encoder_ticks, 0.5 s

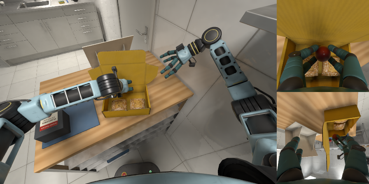R joints 51 41 -28 81 95 -89 -143, 567 -194 1122, 14 73 -67, -98 21 2, 112, tips 19 -66 131, 19 66 131, -19 66 131, -19 -66 131. L joints 65 32 -77 116 -145 80 -7, 514 30 1034, 61 -17 -78, -1 -98 20, 22, tips 19 20 130, 19 -18 130, -19 -23 131, -19 21 131. Torso joints 787. Base. Head -6 52. Camera 129 -9 1480, 61 -6 -79, -11 -99 0
2632,2516,1733,2966,3127,1034,421,112,19,-66,131,19,66,131,-19,66,131,-19,-66,131,2786,2417,1167,3363,399,2960,1974,22,19,20,130,19,-18,130,-19,-23,131,-19,21,131,787,0,0,2048,1979,2639

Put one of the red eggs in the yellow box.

2632,2516,1733,2967,3127,1034,421,112,19,-66,131,19,67,132,-19,66,131,-19,-66,132,2732,2297,1101,3186,299,2860,1993,7,18,14,129,19,-11,127,-19,-9,127,-19,9,127,787,0,0,2048,1978,2639
